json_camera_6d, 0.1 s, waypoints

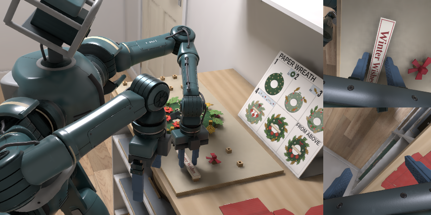R -30 152 998, -3 87 50, 30 -47 83, 110. L 85 177 1503, -3 87 50, 94 -15 31, 34. Base. Camera 1778, 3 -87 -50
{"right": {"position": [-0.030, 0.152, 0.998], "rotation": [-0.955, -0.173, 0.241, 0.296, -0.467, 0.833], "gripper": 0.110}, "left": {"position": [0.085, 0.177, 1.503], "rotation": [-0.340, -0.478, 0.810, 0.940, -0.146, 0.308], "gripper": 0.034}, "base": [0.000, 0.000, 0.000]}

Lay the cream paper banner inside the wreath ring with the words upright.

{"right": {"position": [-0.029, 0.151, 0.998], "rotation": [-0.955, -0.174, 0.241, 0.296, -0.467, 0.833], "gripper": 0.110}, "left": {"position": [0.085, 0.176, 1.503], "rotation": [-0.348, -0.477, 0.807, 0.937, -0.150, 0.316], "gripper": 0.032}, "base": [0.000, -0.001, -0.001]}
